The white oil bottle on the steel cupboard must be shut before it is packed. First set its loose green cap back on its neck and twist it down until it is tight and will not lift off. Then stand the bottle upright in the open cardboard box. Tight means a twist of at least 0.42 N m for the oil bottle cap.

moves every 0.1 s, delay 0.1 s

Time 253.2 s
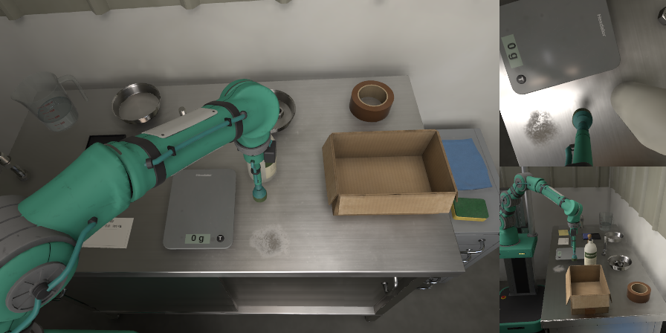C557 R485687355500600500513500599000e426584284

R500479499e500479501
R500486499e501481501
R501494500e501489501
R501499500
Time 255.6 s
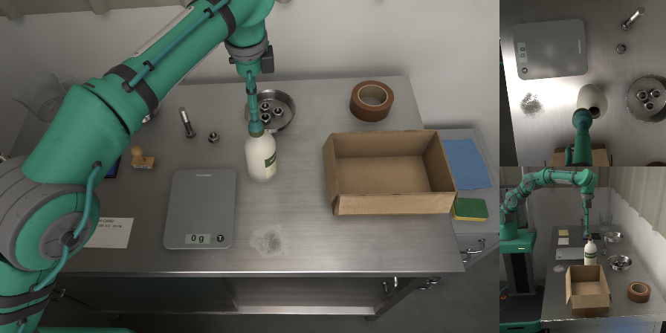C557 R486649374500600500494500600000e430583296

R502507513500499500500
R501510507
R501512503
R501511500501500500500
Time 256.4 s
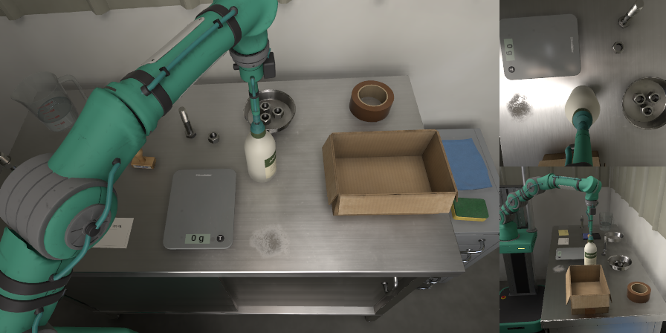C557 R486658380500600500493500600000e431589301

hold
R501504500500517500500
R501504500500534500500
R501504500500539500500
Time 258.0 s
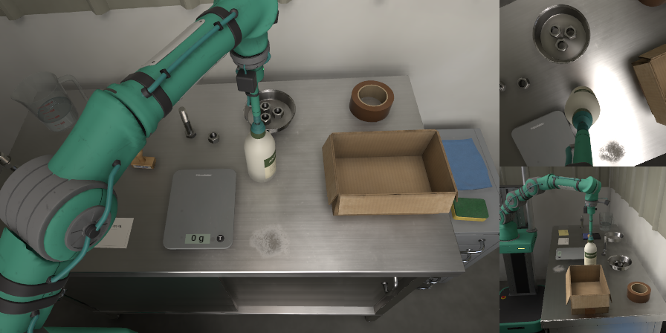C557 R486659380501600500594500465000e431590301

R500503500500542501500
R501503500500542500500
R501503499500542500500
R501503500500543501500
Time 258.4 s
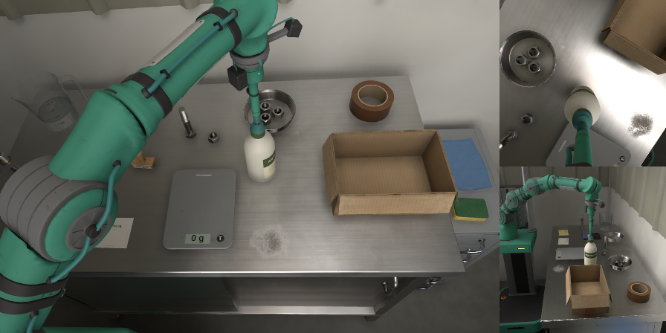C557 R486659380500600500556500417000e431590301

R501503500500543501500
R501503500500542500500
R500503499500542500500
R501503499500542500500
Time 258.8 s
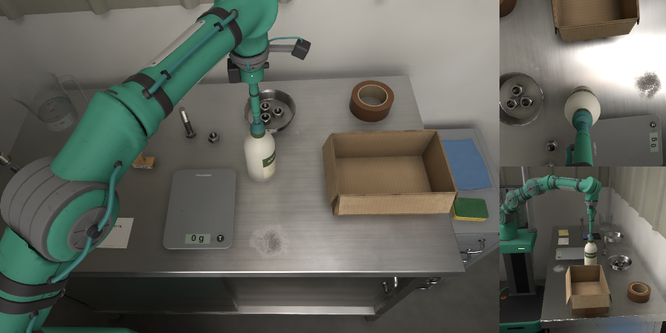C557 R486659380500600500496500400000e431591301

R501503499500542501500
R501503499500542501500
R501503499500543500500
R501503500500543500500
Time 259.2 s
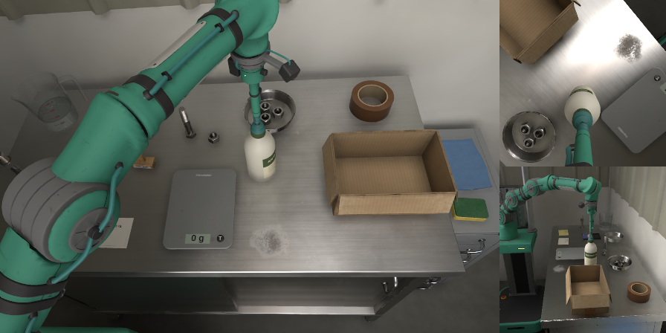C557 R486659380500600500438500422000e431591301

R500503500500542500500
R500503499500542500500
R500503499500542500500
R501503500500542500500
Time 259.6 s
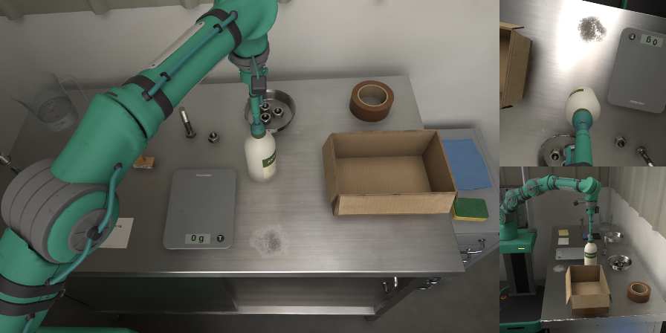C557 R486659380500600500403500474000e431591301

R501503500500542500500
R501503500500542500500
R500503499500543500500
R500503499500543500500
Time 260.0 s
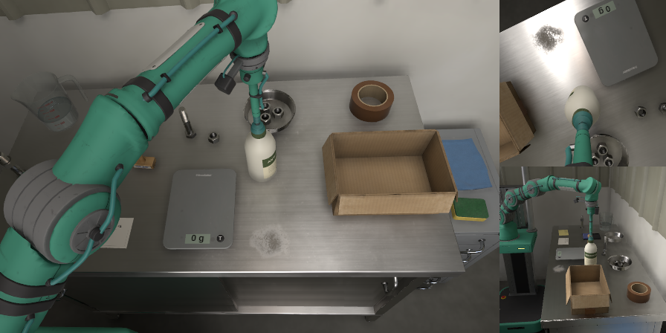C557 R486659380500600500407500536000e431592301

R501503500500542500500
R501503500500538501530
R500503499500523501500
R500503499500508500500
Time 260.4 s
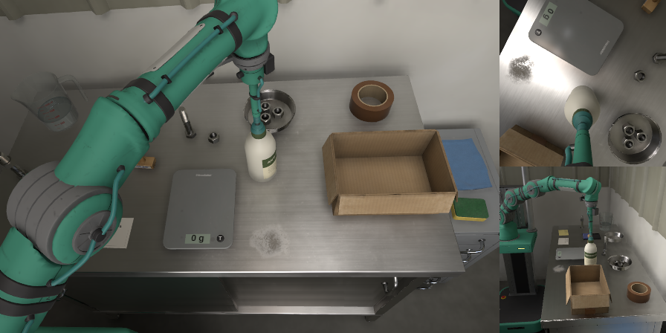C557 R486659380500600501441499581000e431593301

Re502526504
Re503526504
Re502526505
R500498499500499500500
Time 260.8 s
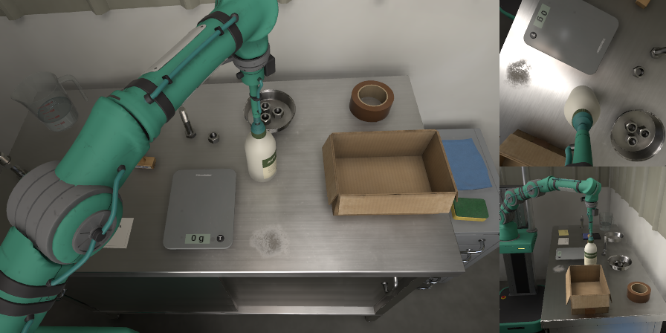C557 R486660380500600501443500582040e431593301

R500492499499496500500
R500487498499490500500
R500490499500476500500
R500495498500463500500
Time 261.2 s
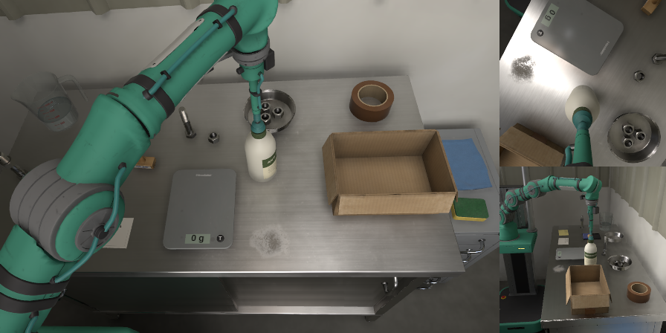C557 R486657380500600500434500575040e431593301

R500498499500459500500
R500498499501459500500
R499499499500459500500
R499499499500460500500
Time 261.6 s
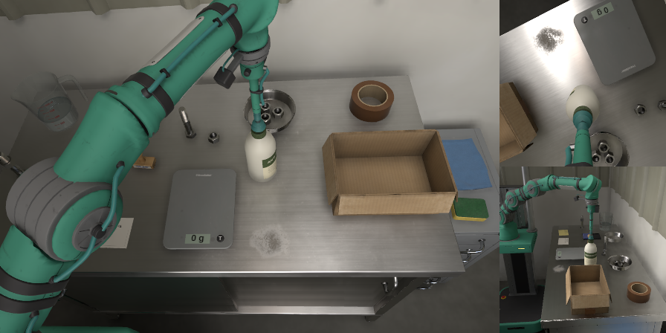C557 R487657380500600500403500523040e431592301

R499499499500460501500e502505501
R500499498500460501500
R500499499500459500500
R499498499501459500500
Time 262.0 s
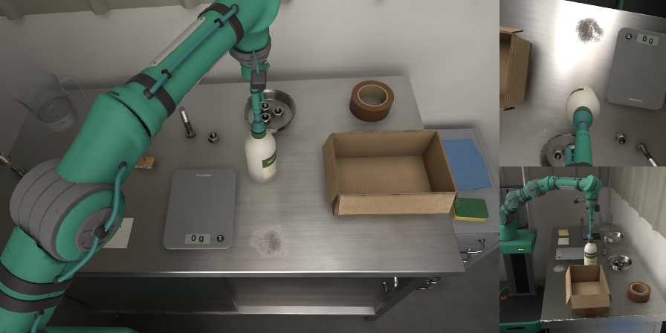C557 R487657380500600500405500470040e432593301

R499498499500460500500
R500499498500460500500
R499500499500459500500
R499498499500459500500
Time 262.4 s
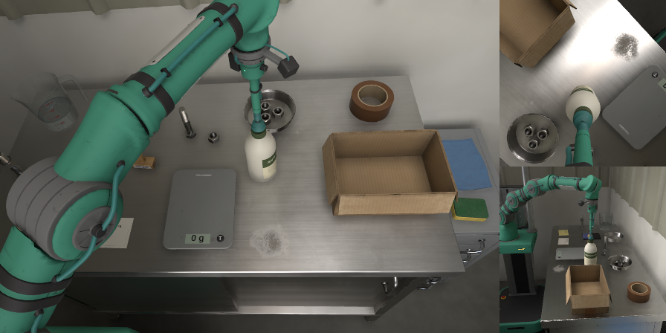C557 R487657380500600500440500420040e432592301

R499498499500460500500
R499499499500460500500
R499499499500460500500
R500499499500462500500
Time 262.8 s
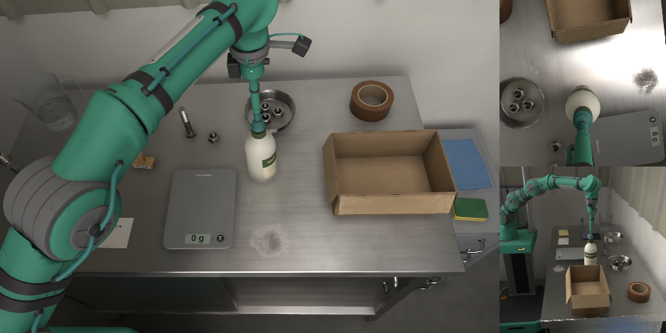C557 R487656380500600500497500400040e431591301

R500499499500476500500
hold
hold
hold
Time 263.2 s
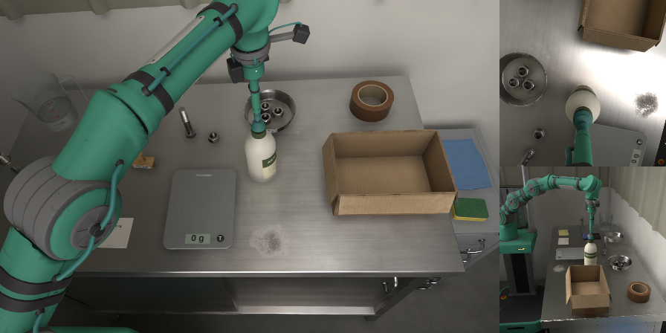C557 R487657380500600500533500406040e431591301

hold
hold
R499498498
R498498498
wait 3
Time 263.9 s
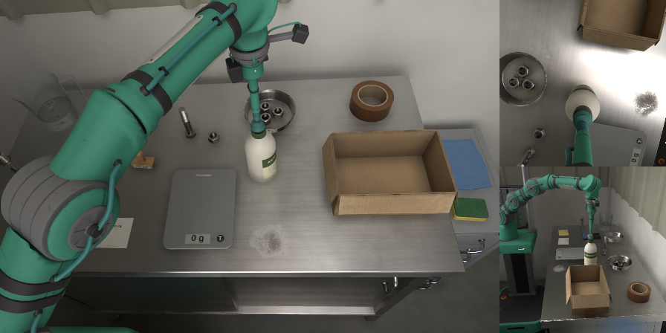C557 R486656380500600500533500406040e431590301

R500503498
R500506499500500500460
R500506499
R500504499500502500500
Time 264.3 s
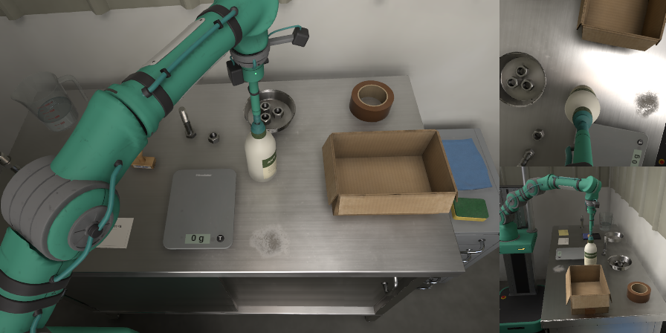C557 R486658380500600500533500406040e431590301

R500507498500511500500
R500512499500522500500
R500516499500531500500
R500522499500537501500
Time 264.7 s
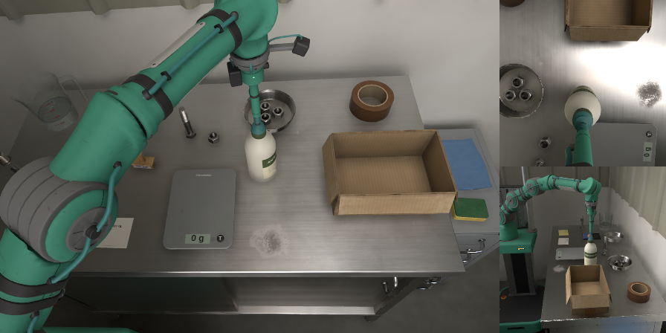C557 R486660380501600501511500401000e431591301

R500527499499539501500
R500531499499539501500
R500532499499539501500
R500531498499539502500
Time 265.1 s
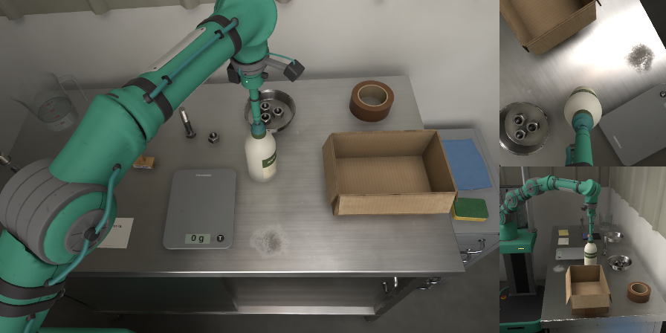C557 R486662380501600501461501408000e431591301

R500532498499540502500
R500534498499540501500
R499535498498541502500
R499534498498542502500
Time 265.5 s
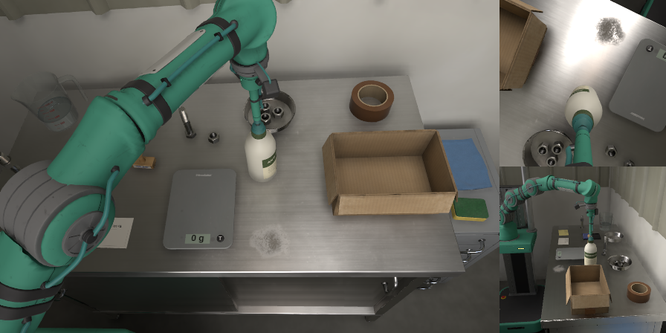C557 R487663380502600502416502446000e431591300

R499534498498542502500
R499534498499541502500
R499534498499539502500
R499534498498534502500
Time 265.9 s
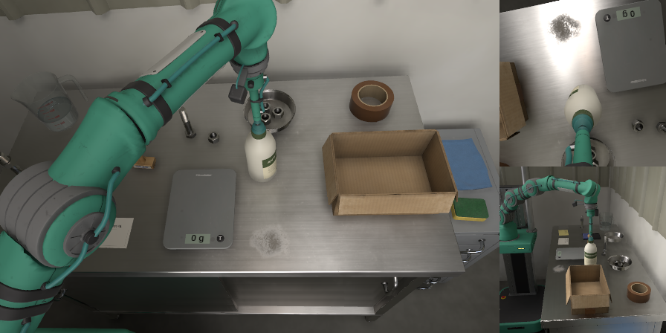C557 R487663380502600502401501511000e431592300

R499534498498525502500
R499534498498513502500
hold
hold
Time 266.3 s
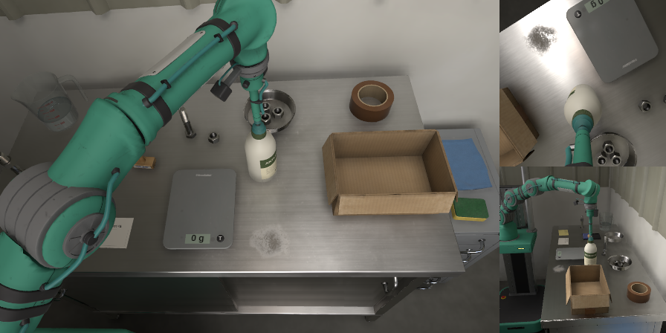C557 R487663380502600502407501538000e431592300

R499527498498503502530
R499521498
R499514499
R499507499
